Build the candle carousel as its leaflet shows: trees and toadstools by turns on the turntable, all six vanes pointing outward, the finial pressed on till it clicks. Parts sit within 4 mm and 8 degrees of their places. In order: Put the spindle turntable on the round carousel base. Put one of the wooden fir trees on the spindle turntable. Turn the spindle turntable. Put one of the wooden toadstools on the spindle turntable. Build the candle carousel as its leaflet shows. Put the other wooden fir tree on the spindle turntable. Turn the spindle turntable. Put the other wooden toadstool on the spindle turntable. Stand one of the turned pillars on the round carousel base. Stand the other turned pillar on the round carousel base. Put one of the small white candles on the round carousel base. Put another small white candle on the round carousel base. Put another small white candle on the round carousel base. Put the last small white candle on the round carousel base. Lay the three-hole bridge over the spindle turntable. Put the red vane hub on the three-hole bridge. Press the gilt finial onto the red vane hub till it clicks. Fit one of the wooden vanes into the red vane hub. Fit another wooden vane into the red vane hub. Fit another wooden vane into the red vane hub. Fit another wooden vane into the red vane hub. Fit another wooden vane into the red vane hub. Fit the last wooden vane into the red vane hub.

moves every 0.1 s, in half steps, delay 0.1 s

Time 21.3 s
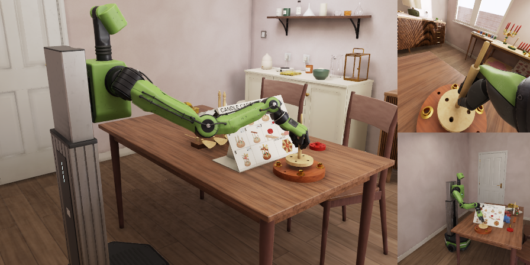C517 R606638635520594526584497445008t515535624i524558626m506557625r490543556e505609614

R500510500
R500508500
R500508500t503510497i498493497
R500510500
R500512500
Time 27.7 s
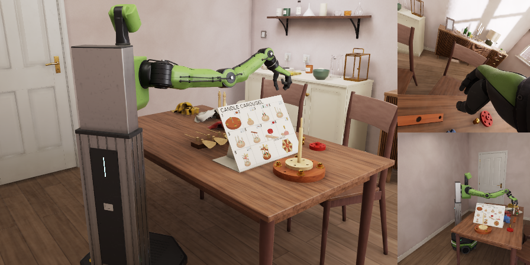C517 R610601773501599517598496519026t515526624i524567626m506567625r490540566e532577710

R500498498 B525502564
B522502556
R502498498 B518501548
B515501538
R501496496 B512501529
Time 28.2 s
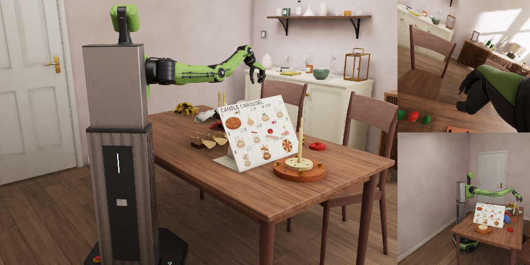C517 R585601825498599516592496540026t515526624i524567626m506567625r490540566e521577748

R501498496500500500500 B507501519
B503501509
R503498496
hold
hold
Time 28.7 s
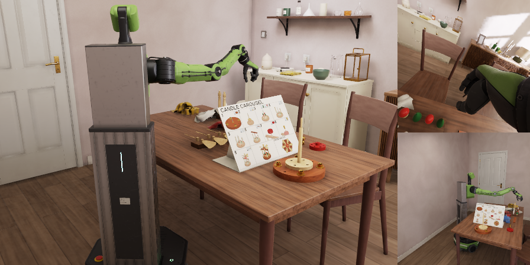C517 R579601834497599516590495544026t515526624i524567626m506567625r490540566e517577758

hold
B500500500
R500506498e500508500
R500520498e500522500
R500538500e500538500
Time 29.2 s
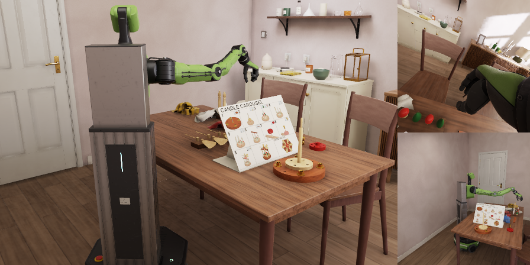C517 R579603834497599516590495544026t515526624i524567626m506567625r490540566e517579758

R500550500e500546500
R500558500e500552500
R500556500e500552500
R498548500e500548500
R498544500e500546500
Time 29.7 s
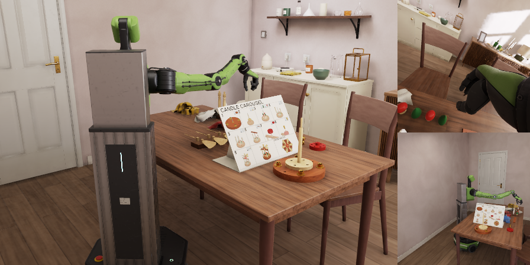C517 R579616834497599516590496544026t515526624i524567626m506567625r490540566e517589758

R500542500e500546500
R500540498e500544500
R500530498e500538500
R500514500
hold
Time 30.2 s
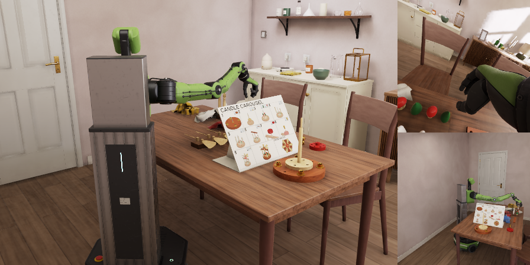C517 R579626834497599516590496544026t515526624i524567626m506567625r490540566e517601758

hold
hold
hold
R496516501498500500500
R492530499496502501500
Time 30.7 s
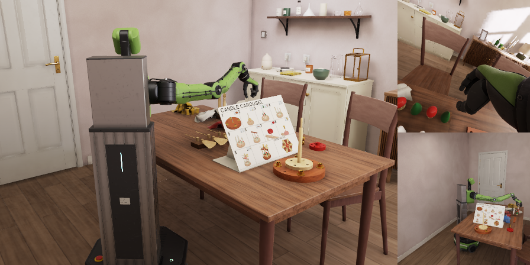C517 R579626834497599516590496544026t515526624i524567626m506567625r490540566e517602758

R490544501496502499500
R488550502497502496500
R484548502499500494500
R484540500499500492500
R486532498499498492500
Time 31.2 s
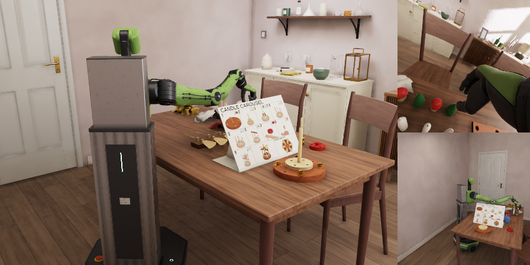C517 R576638834500599514590494543026t515526624i524567626m506567625r490540566e516611757

R491526495
R496514499500500498500
hold
hold
hold
hold
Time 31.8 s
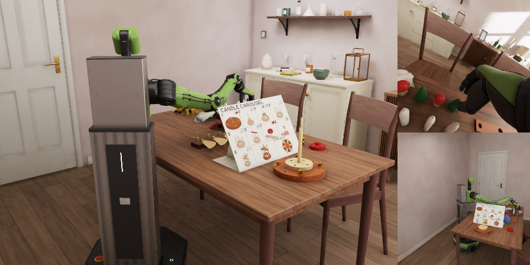C517 R574642834503599514589491544026t515526624i524567626m506567625r490540566e516618754

R500514498
R500528498
R500536500
R500538500500502500500
R500534500
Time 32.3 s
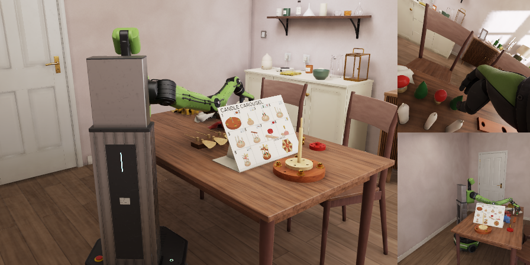C517 R574649834503599513590491543026t515526624i524567626m506567625r490540566e515620753

R500526500
R498512500
hold
hold
hold
Rt500504501i500494500m500495500
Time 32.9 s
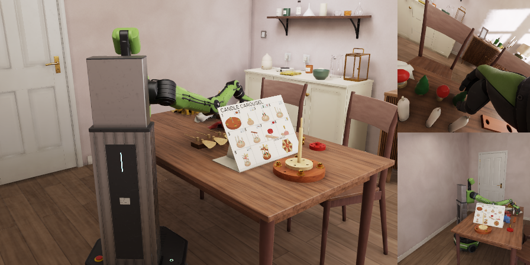C517 R574652834503599513590491543026t515526624i524567626m506567625r490540566e515622753

hold
Rt500505500i500494500m500495500
Rt500506500i500494500m500495500
Rt500506500i500494500m500495500
Rt500505500i500493500m500497500
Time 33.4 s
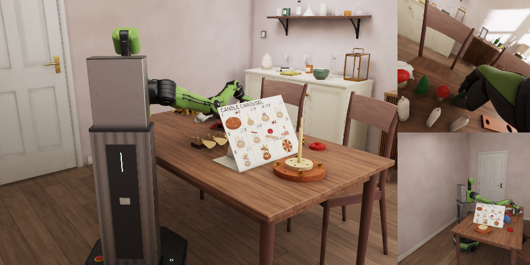C517 R574652834503599513590491543012t515532625i524559626m506560626r490540566e515622753

Rt500504499i499497499m500498499
Rt501509497i499496498m500496498r500500498
Rt501510496m500495497r500500497
Rt501508497i499497498m500496498r500500497
Rt501507498r500500497
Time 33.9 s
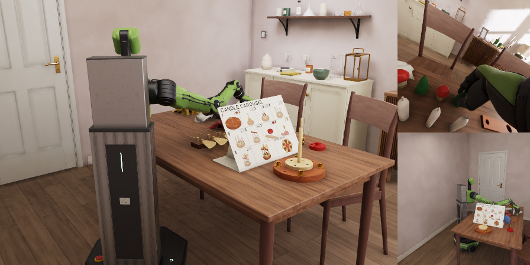C517 R574652834503599513590491543010t515533624i524558626m507560626r490540563e515622753

Rm499495498r500500497
Rr500500497
hold
Rt501508498r500501498
R500494500i499496499r500501498
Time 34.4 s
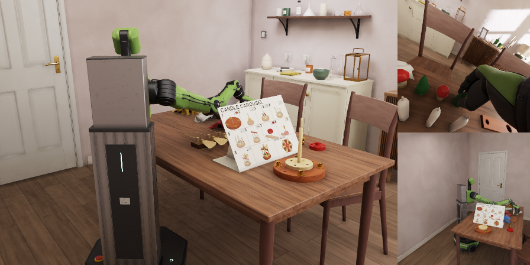C517 R574652834503599513590491543010t515533624i524558625m506560626r490541559e515622753

R500484500r500501498
R500474500r500501498
R500470500500498500500
R500476500r500501499
R500488500
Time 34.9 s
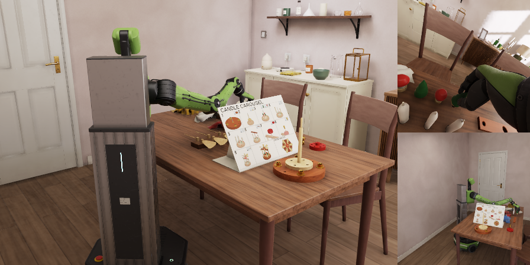C517 R574647834504599513590491544010t515534624i524558625m506559625r490542556e515620753

hold
hold
R500484500t501509498m500495498
R498466500498496500500t501509497
R498448500498494498500i499495498
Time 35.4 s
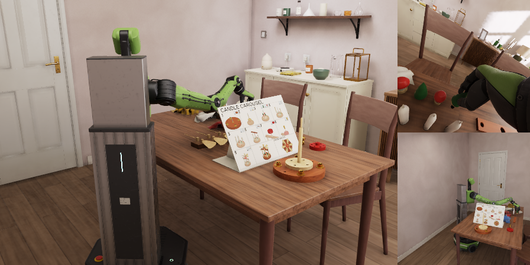C517 R574644834503599513589491544009t515534624i524558625m506559626r490543556e516619754

R498438498498494498500
R498424498498492498500
R498414498496488499500
R498406498496484499500
R500402500496482499500
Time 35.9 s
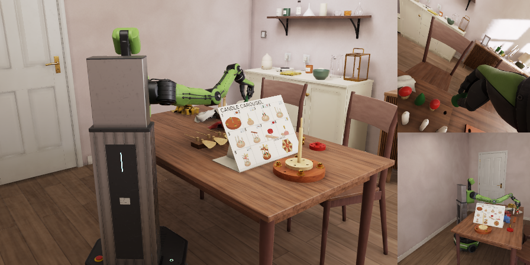C517 R574623833504599510584491553009t515534624i524557625m506559625r490543556e516607757

R500400500497478496500
R498402500497474496500
R496406499496472497500
R493410495496472497500
R491420491497476496500
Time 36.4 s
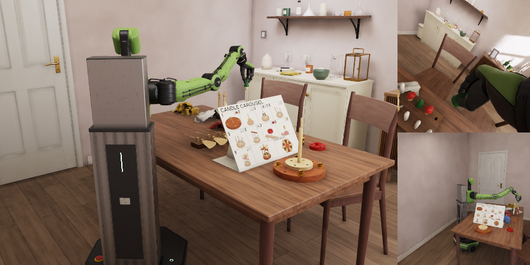C517 R574600833504600508571491570009t515534624i524557625m506559625r490543556e516590760

R490432489498480498500
R492450489498484498500
R495464491498488498500
R497480494500494498500
hold
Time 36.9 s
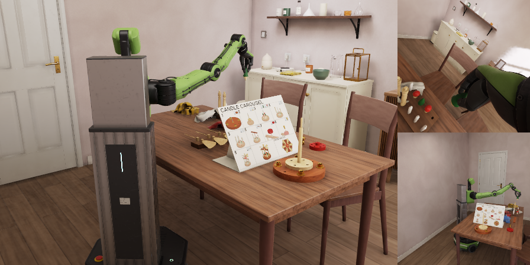C517 R572585830505600507559491580009t515534624i524557625m506559625r490543556e516576759

hold
Rt500509497i499496499m500494497
B499500499
B494500493
B483500480
R501498494 B471501466
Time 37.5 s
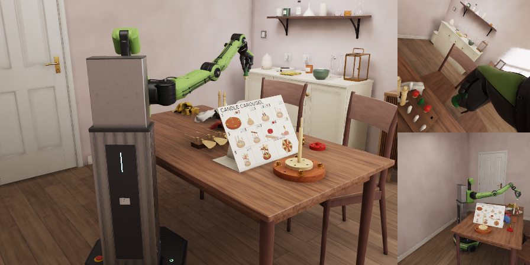C517 R573585829506600507559491580009t515534624i523557625m506559625r490543556e516576757

R502494488 B459502452
R503494490 B450503442
B443503435
R499496496 B438504430
B435504426
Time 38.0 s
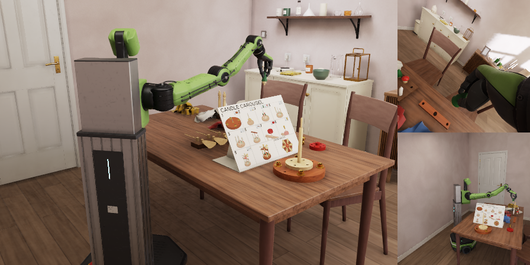C517 R596585767507600506575491566009t515534624i523557625m506559625r490543556e526576703

B435504425
B438504429
B444504435
B452503444
R499502506 B461502456
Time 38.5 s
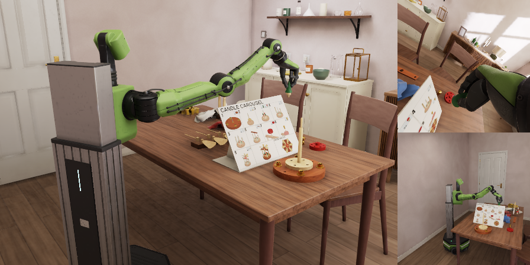C517 R606585691508600504588491546009t515534624i523557625m506559625r490543556e524575653

B472501469
R499502508 B484501483
hold
R499504510
hold
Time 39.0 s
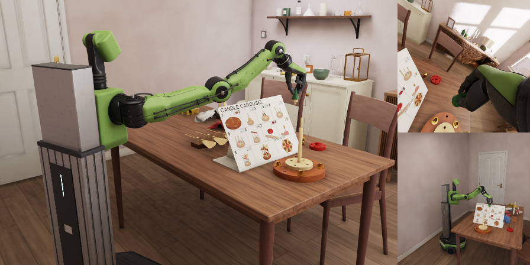C517 R604584660509600504592491537009t515534624i523557625m506559625r490543556e519575630

hold
hold
R507514495500502500500 B500500500
R517530492500506500500
R525538474500512500500
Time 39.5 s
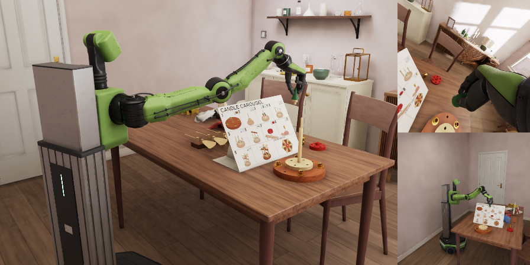C517 R605587661508600503593491536009t515534624i523557625m506559625r490543556e519577630

R528540456500516500500
R530540435500520500500
R528540422500524500500
R525538414500528500500
R518536409500532500500
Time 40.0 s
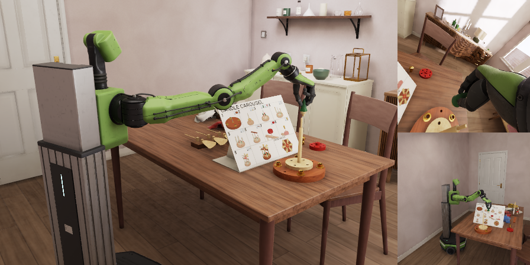C517 R612596648509600502597491521009t515534624i523557625m506559625r490543556e522583624

R509532414500534500500
R500532423500534500500
R492534437500534500500
R485538448500536500500
R477544467500534500500
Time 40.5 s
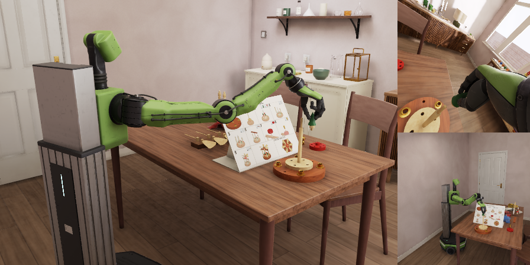C517 R615606627509600500599491491009t515534624i523557625m506559625r490543556e524595613

R471554482500534500500
R466570499500532500500
R461582511500530500500
R460586521500524500500
R463580525500518502500
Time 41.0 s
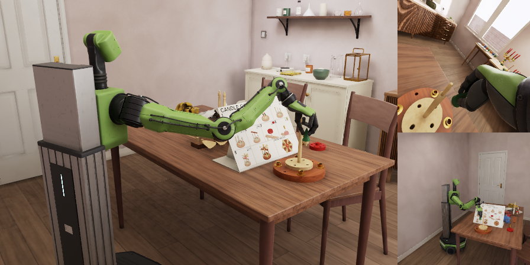C517 R606624623510600497591490459009t515534624i523557625m506559625r490543556e520616606

R471568524500512502500
R479556521
R486544514500504500500
R491530509
R495516507
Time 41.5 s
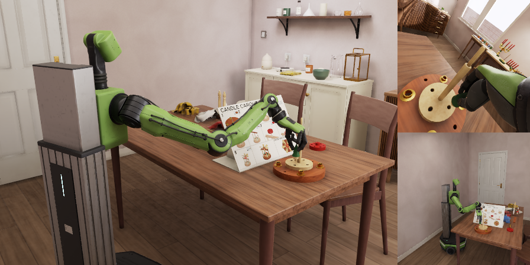C517 R600640628509600497587490452009t515534624i523557625m506559625r490543556e517625604

R497504504500500502500
hold
R500498500
hold
hold
hold
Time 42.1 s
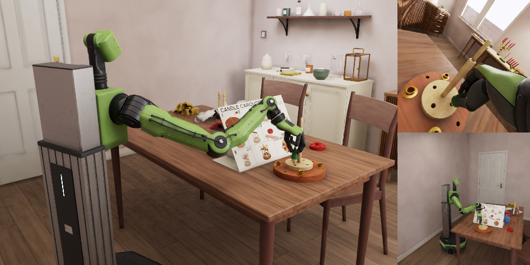C517 R599641629508600497587491452009t515534624i523557625m506559625r490543556e517625605

hold
hold
R500498502
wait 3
R500502500
R502504500
R504506499
R502506500
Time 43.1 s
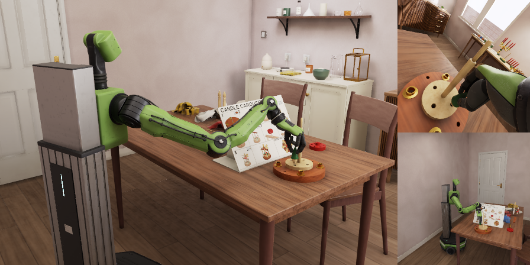C517 R600642629508600497587491452009t515534624i523557625m506559625r490543556e517625605

R500506500
R498506500
R500506500
R500508500
R500510500
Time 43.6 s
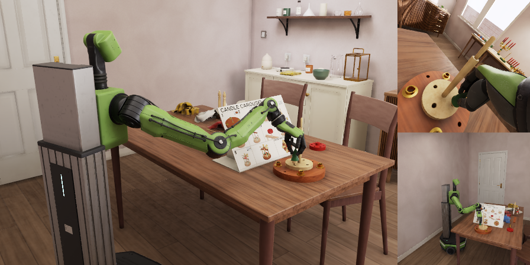C517 R600643629508600497587491452009t515534624i523557625m506559625r490543556e516626605

R500510500500502500500
R500510500
R500510500
R498508500
hold
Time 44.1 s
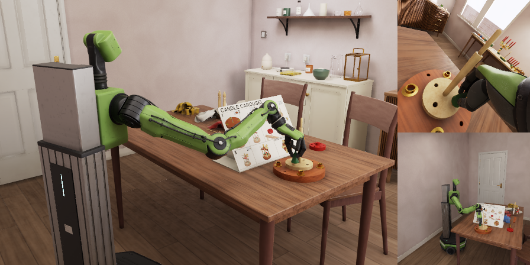C517 R600646629508600497587491451009t515534624i523557625m506559625r490543556e516627605

hold
hold
Rt500504499i500498499m500497498
Rt501500500i500500501m500499500
Rt500499500i500502500m500502500
Rt500497500i500503500m500503500
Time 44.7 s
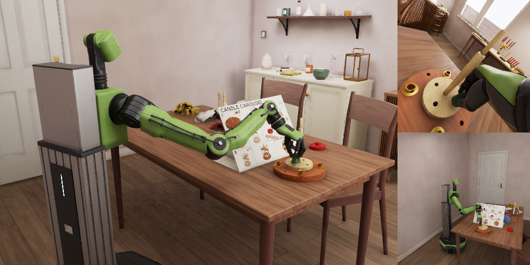C517 R600646629508600497587491451011t515533624i524558626m506560625r490543556e516627604

Rt500496500i500504499m500504500
Rt500494500i500508500m500506500r500499502
Rt500496500r500499505
Rr500499505
Rr500499506
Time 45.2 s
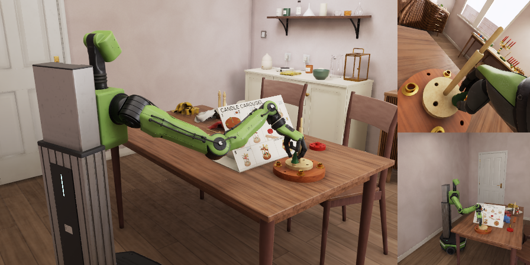C517 R600647629508600497587491451025t515527624i524567626m506566625r490542560e516627604

Rr500499505
R498500500500502500500
R490500497500504500500
R482500500500506500500r500500501
R476498505
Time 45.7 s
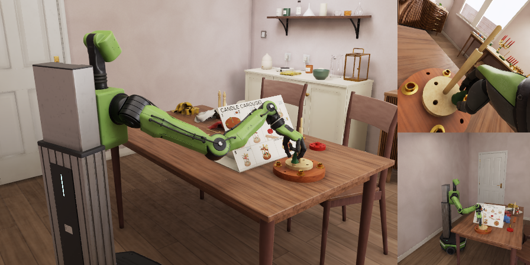C517 R599647629508600497586491449026t515526624i524567626m506567625r490541565e516627604

R474500514500502500500
R474500520500498500500
R477500525500494500500
R482500531500490500500
R490500534500488500500
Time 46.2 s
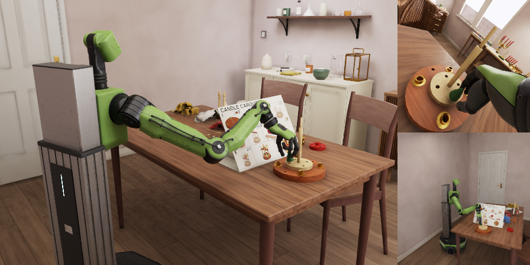C517 R592647634509600497587491451026t515526624i524568626m506567625r490541566e514631604

R498500533500486500500i500499499
R504500530500486500500
R507500525500488500500
R509500521500490500500
R506500515500492500500
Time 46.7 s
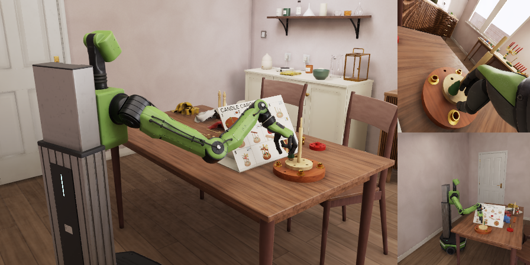C517 R592647641509600498592491461025t515526624i524567625m506567625r490541566e513632607

R505498509
R503498504500498500500
hold
Rm500501500
Ri500500501
R496496499
